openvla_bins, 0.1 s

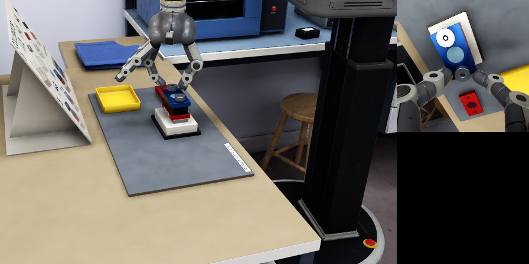R -65 -128 1297, -3 88 47, -100 -7 6, 30, tips 0 -28 176, 30 124 157, 0 25 178, -30 124 157. Camera 1458, 3 -88 -47

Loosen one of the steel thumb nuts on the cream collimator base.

128 128 128 127 165 148 51 128 128 128 128 128 128 128 128 128 128 128 128
